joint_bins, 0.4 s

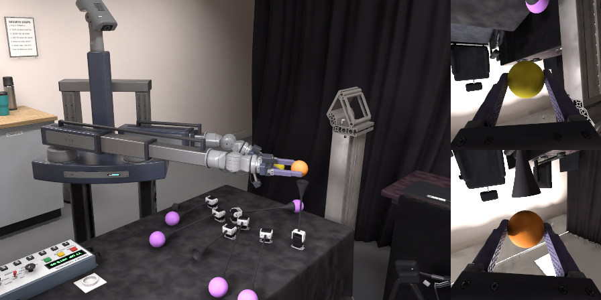R joints -63 212 238 86 -9 -73, 506 817 317, 30 95 -1, -93 30 22, 58. L joints 75 2 25 1 -24 -1, 217 794 223, 24 88 -40, -97 26 0, 58. Torso joints 551. Camera 1839 473 793, -96 6 -29, 5 100 1

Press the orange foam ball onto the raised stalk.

126 134 128 109 129 147 153 128 128 128 128 128 128 153 128
